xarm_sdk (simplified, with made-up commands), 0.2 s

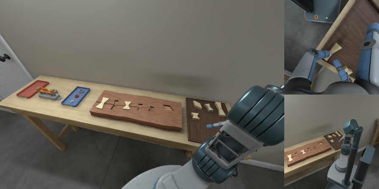R 169 -408 72, 0 1 -100, 77 -64 0, 21, tips 0 -20 158, 124 0 138, 0 19 157, -124 0 138. Base. Camera 19 136 647, 70 -23 -67, -31 -95 0
arm.set_servo_cartesian([169.3, -408.3, 72.5, -179.8, -0.3, 50.2])
arm.set_gripper_position(109)
arm.move_thumb(0.0, -20.2, 157.6)
arm.move_index(123.9, 0.0, 138.3)
arm.move_middle(0.0, 19.4, 157.2)
arm.move_ring(-123.9, 0.0, 138.3)
base.move(0.0, 0.0, 0.0)

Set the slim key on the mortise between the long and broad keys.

arm.set_servo_cartesian([167.7, -410.1, 69.4, -179.9, 0.1, 49.9])
arm.set_gripper_position(111)
arm.move_thumb(0.0, -19.8, 158.1)
arm.move_index(123.7, 0.0, 138.3)
arm.move_middle(0.0, 19.6, 157.6)
arm.move_ring(-123.7, 0.0, 138.4)
